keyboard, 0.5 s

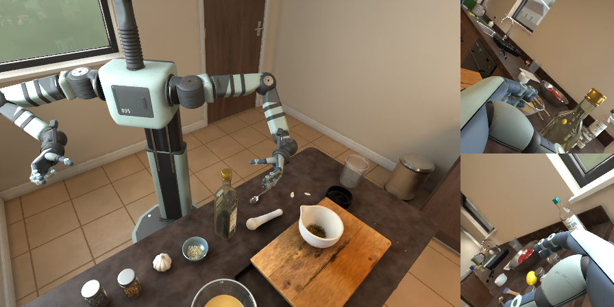R -501 527 558, 85 -1 -53, -53 1 -85, 72, tips 13 -3 105, 20 82 105, 5 82 106, -8 34 56. L 109 572 624, -93 0 -36, -36 1 93, 81, tips 13 10 103, 18 -89 104, 3 -89 105, -11 -90 102. Camera 794, 2 62 78, 100 -3 0

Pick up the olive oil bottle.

R> a1 x1 L> a34 f58 s22 q14
